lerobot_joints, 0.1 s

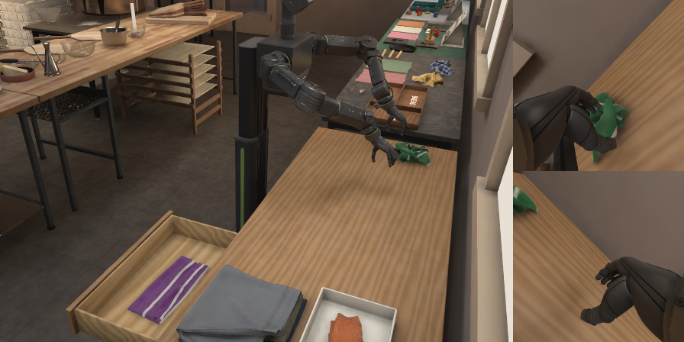R joints 87 45 -114 100 42 -48 76, 569 -181 956, 0 0 -100, 100 9 0, 55, tips 13 5 104, 18 73 106, 3 73 105, -11 73 102, -23 75 92. L joints 88 40 -115 102 41 -52 84, 561 148 955, 0 0 -100, -100 5 0, 55, tips 13 -6 105, 18 -73 106, 3 -73 105, -10 -73 102, -23 -75 92. Torso joints 826. Base. Camera 786 -1893 1836, -36 79 -49, 91 42 1
{"right_j1.pos": 86.6, "right_j2.pos": 45.1, "right_j3.pos": -113.6, "right_j4.pos": 100.4, "right_j5.pos": 42.2, "right_j6.pos": -48.0, "right_j7.pos": 75.6, "right_grip.pos": 68, "right_thumb_x.pos": 12.7, "right_thumb_y.pos": 5.5, "right_thumb_z.pos": 104.2, "right_index_x.pos": 17.6, "right_index_y.pos": 72.6, "right_index_z.pos": 105.6, "right_middle_x.pos": 3.2, "right_middle_y.pos": 72.7, "right_middle_z.pos": 105.3, "right_ring_x.pos": -10.8, "right_ring_y.pos": 72.8, "right_ring_z.pos": 102.3, "right_little_x.pos": -23.3, "right_little_y.pos": 74.8, "right_little_z.pos": 91.8, "left_j1.pos": 87.9, "left_j2.pos": 39.8, "left_j3.pos": -115.4, "left_j4.pos": 101.9, "left_j5.pos": 40.6, "left_j6.pos": -52.5, "left_j7.pos": 83.9, "left_grip.pos": 68, "left_thumb_x.pos": 12.8, "left_thumb_y.pos": -5.6, "left_thumb_z.pos": 104.7, "left_index_x.pos": 17.5, "left_index_y.pos": -73.2, "left_index_z.pos": 105.7, "left_middle_x.pos": 3.1, "left_middle_y.pos": -73.4, "left_middle_z.pos": 105.5, "left_ring_x.pos": -10.2, "left_ring_y.pos": -73.1, "left_ring_z.pos": 102.2, "left_little_x.pos": -23.4, "left_little_y.pos": -74.8, "left_little_z.pos": 91.8, "t1.pos": 825.7, "forward.pos": 0.0, "left.pos": 0.0, "turn_left.pos": 0.0}

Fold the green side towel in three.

{"right_j1.pos": 86.6, "right_j2.pos": 45.2, "right_j3.pos": -113.6, "right_j4.pos": 100.5, "right_j5.pos": 42.2, "right_j6.pos": -47.9, "right_j7.pos": 75.6, "right_grip.pos": 68, "right_thumb_x.pos": 12.7, "right_thumb_y.pos": 5.5, "right_thumb_z.pos": 104.2, "right_index_x.pos": 17.6, "right_index_y.pos": 72.5, "right_index_z.pos": 105.7, "right_middle_x.pos": 3.3, "right_middle_y.pos": 72.7, "right_middle_z.pos": 105.3, "right_ring_x.pos": -10.8, "right_ring_y.pos": 73.0, "right_ring_z.pos": 102.3, "right_little_x.pos": -23.2, "right_little_y.pos": 73.9, "right_little_z.pos": 91.8, "left_j1.pos": 87.9, "left_j2.pos": 39.7, "left_j3.pos": -115.4, "left_j4.pos": 101.9, "left_j5.pos": 40.6, "left_j6.pos": -52.6, "left_j7.pos": 83.9, "left_grip.pos": 69, "left_thumb_x.pos": 12.9, "left_thumb_y.pos": -5.7, "left_thumb_z.pos": 104.7, "left_index_x.pos": 17.6, "left_index_y.pos": -73.1, "left_index_z.pos": 105.7, "left_middle_x.pos": 3.0, "left_middle_y.pos": -73.3, "left_middle_z.pos": 105.5, "left_ring_x.pos": -10.1, "left_ring_y.pos": -72.8, "left_ring_z.pos": 102.1, "left_little_x.pos": -23.3, "left_little_y.pos": -74.8, "left_little_z.pos": 92.1, "t1.pos": 825.7, "forward.pos": 5.2, "left.pos": 8.2, "turn_left.pos": 0.0}
